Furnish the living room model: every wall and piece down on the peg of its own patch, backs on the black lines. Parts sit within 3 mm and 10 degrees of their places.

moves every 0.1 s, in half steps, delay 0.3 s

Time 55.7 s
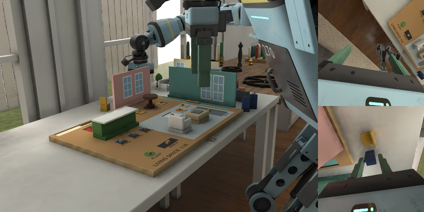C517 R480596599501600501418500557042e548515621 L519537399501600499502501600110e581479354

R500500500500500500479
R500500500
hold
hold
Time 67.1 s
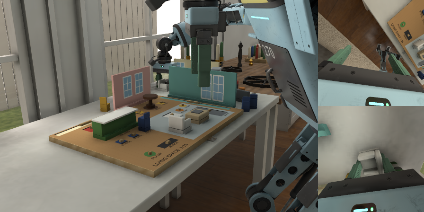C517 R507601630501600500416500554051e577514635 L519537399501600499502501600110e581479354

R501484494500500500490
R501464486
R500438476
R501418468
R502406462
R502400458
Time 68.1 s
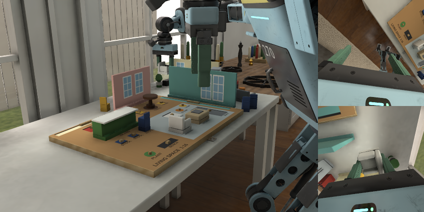C517 R507575620500600500416500554051e582511637 L519537399501600499502501600110e581479354

R502470411e469480493
R502506399500502500500e461486490
R502530395e452494484
R502534395e446496479
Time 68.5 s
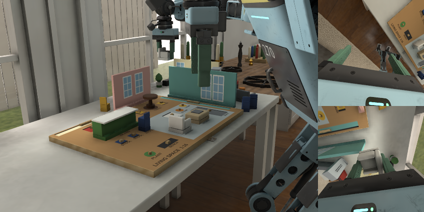C517 R508558606500600501416500555051e579507636 L519537399500600499502501600110e581479354

R504538395498502500500e441498475
R504540395e437498472
R502540397e430498463
R500540400500502500500
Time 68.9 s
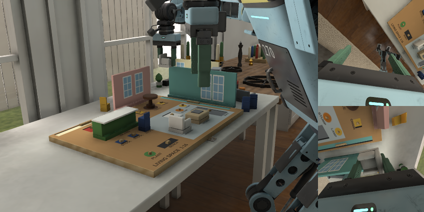C517 R509564584501600501417500556051e569505632 L519537399501600499502501600110e581479354

R500540398
R504544397
R502540399498502500500e428512439
R502542399e429514432
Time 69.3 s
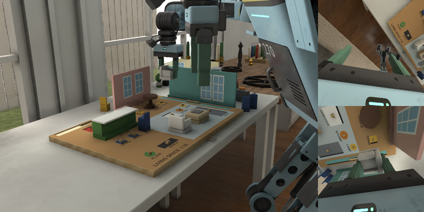C517 R509573561501600501418500557051e554504624 L519537399500600499502501600110e581478354

R503546401e433520426
R503548405500502500500
R502542419
R502534436
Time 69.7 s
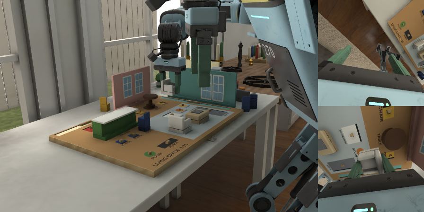C517 R510583539501600500418501558051e538508611 L519537399501600499502501600110e581479354

R500522456
R500514474
R499508488
hold
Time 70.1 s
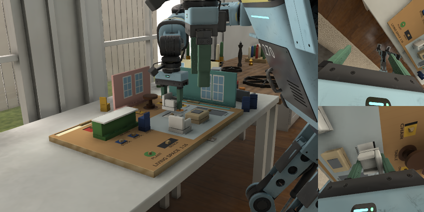C517 R510591523501600501419501558051e527513596 L519537399501600499502501600110e581479354

hold
hold
hold
R500500500500502500500
R500502500
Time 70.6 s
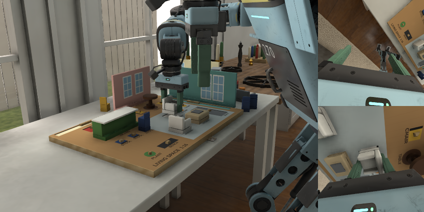C517 R510593521501600500419501558051e526515592 L519537399501600499502501600110e581479354

R500506502
R500510500498500502500
R500512500
R500514500500500500500
R500510500
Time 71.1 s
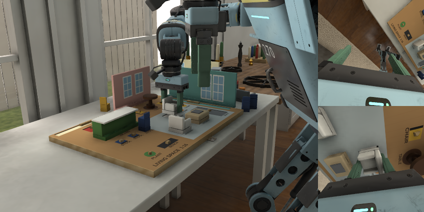C517 R510593521501600500419501559051e526515593 L519537399501600499502501600110e581479354

R500508500
hold
hold
R500500500500500500515
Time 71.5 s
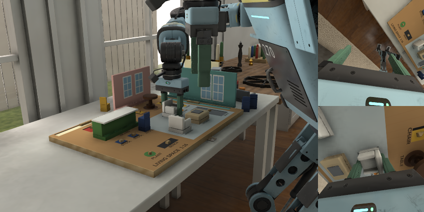C517 R510596521500600500419500559051e526517593 L519537399501600499502501600110e581479354

hold
hold
hold
hold
